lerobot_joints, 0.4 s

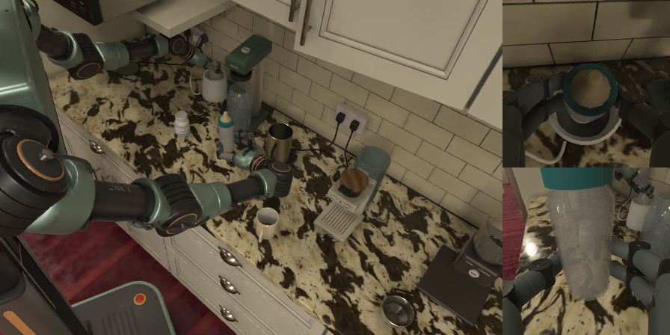R joints 34 -13 37 66 -85 -17, 521 116 1005, -17 96 -24, 99 17 0, 37, tips 0 -27 145, 12 27 147, -12 26 146. L joints 23 30 52 34 -34 84, 658 550 938, 69 17 -70, 26 -97 2, 34, tips 0 28 145, 12 -22 146, -12 -25 146. Torso joints 880. Camera 184 -630 1830, 32 57 -75, 90 -44 5
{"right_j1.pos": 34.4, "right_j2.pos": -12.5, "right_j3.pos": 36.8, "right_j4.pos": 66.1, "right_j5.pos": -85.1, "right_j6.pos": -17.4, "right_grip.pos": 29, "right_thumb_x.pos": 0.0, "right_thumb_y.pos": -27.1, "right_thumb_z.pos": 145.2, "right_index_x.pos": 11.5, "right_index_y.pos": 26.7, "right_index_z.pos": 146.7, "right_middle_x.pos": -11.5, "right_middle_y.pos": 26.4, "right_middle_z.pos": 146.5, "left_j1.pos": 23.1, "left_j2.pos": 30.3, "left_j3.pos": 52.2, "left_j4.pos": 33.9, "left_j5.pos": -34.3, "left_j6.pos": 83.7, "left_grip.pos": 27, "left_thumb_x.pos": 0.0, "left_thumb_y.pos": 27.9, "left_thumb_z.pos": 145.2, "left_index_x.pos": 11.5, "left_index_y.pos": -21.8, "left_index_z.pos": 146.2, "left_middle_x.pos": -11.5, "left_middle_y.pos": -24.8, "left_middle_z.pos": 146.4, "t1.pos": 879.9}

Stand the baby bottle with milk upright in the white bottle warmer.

{"right_j1.pos": 34.4, "right_j2.pos": -12.5, "right_j3.pos": 36.9, "right_j4.pos": 66.1, "right_j5.pos": -85.2, "right_j6.pos": -17.4, "right_grip.pos": 17, "right_thumb_x.pos": 0.0, "right_thumb_y.pos": -10.1, "right_thumb_z.pos": 140.0, "right_index_x.pos": 11.5, "right_index_y.pos": 11.8, "right_index_z.pos": 142.7, "right_middle_x.pos": -11.5, "right_middle_y.pos": 13.2, "right_middle_z.pos": 143.1, "left_j1.pos": 22.9, "left_j2.pos": 30.3, "left_j3.pos": 52.7, "left_j4.pos": 33.6, "left_j5.pos": -34.5, "left_j6.pos": 84.1, "left_grip.pos": 28, "left_thumb_x.pos": 0.0, "left_thumb_y.pos": 29.7, "left_thumb_z.pos": 145.2, "left_index_x.pos": 11.5, "left_index_y.pos": -23.5, "left_index_z.pos": 146.2, "left_middle_x.pos": -11.5, "left_middle_y.pos": -26.4, "left_middle_z.pos": 146.4, "t1.pos": 880.0}
